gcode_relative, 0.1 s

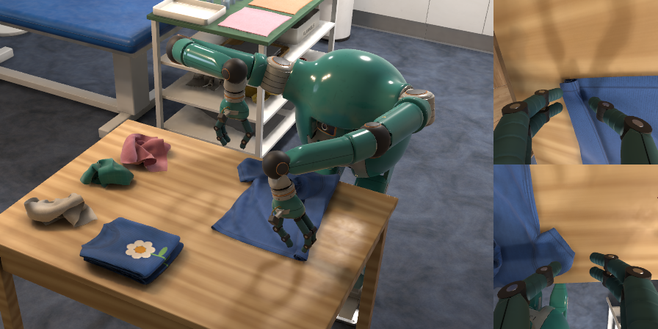R 403 -233 887, 0 1 -100, 0 -100 -1, 40, tips 0 -29 146, 12 28 147, -12 27 147. L 671 95 815, 0 31 -95, -15 -94 -31, 36, tips 0 27 146, 12 -26 147, -12 -26 147. Base. Camera 1997 579 1978, -75 -36 -55, -45 89 2

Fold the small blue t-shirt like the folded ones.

T1 G91 G1 X0.0 Y0.0 Z0.0 A0.0 B0.0 C0.0 S39.8
T2 G91 G1 X0.0 Y0.3 Z-3.2 A0.0 B0.0 C0.0 S26.6
T2 M100 (thumb) 0.0 -1.9 0.0
T2 M100 (index) 0.0 1.3 0.0
T2 M100 (middle) 0.0 1.8 0.0
